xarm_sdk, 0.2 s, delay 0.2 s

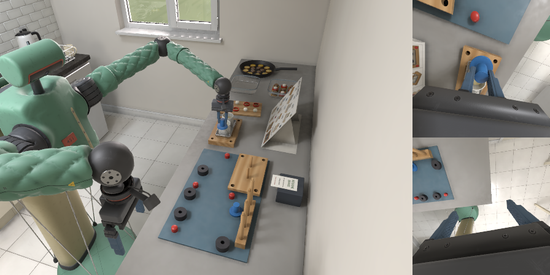R 653 -488 1312, 0 0 -100, 0 -100 0, 110. L 726 436 1023, 0 0 -100, -100 0 0, 27. Base. Camera 935 -865 1900, -18 78 -60, 98 21 -3
right.set_servo_cartesian([652.7, -487.8, 1311.8, -179.9, 0.1, 0.0])
right.set_gripper_position(850)
left.set_servo_cartesian([725.8, 435.9, 1022.8, 179.9, -0.2, -90.0])
left.set_gripper_position(206)
base.move(0.0, 0.0, 0.0)

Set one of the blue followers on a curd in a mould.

right.set_servo_cartesian([653.0, -487.0, 1312.1, -180.0, 0.1, 0.0])
left.set_servo_cartesian([731.3, 541.0, 1037.3, 179.9, 0.1, -90.0])
left.set_gripper_position(169)
